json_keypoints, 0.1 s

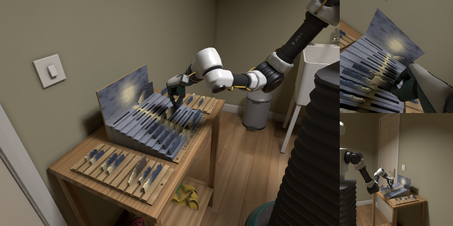R 414 -477 973, -1 -16 -99, 33 -93 15, 0, tips 15 39 124, 16 54 126, 6 45 64, -10 43 57, -22 41 52. Base. Camera 800 117 1354, -44 -73 -52, -84 54 -6
{"arm": {"points": [414.9, -457.7, 1091.2, 410.8, -467.5, 971.3, 417.4, -486.2, 974.2], "thumb": [15.1, 38.8, 123.8], "index": [16.2, 54.4, 125.5], "middle": [6.3, 44.7, 64.1], "ring": [-10.1, 42.7, 57.0], "little": [-21.7, 40.9, 52.2]}, "base": [0.0, 0.0, 0.000]}

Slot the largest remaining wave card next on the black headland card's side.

{"arm": {"points": [365.6, -457.5, 1070.5, 359.6, -463.2, 950.4, 367.6, -481.4, 952.5], "thumb": [15.9, 45.5, 121.8], "index": [17.3, 47.7, 122.7], "middle": [6.2, 44.2, 64.2], "ring": [-10.2, 43.0, 56.8], "little": [-21.2, 40.8, 52.8]}, "base": [0.1, 0.0, 0.000]}
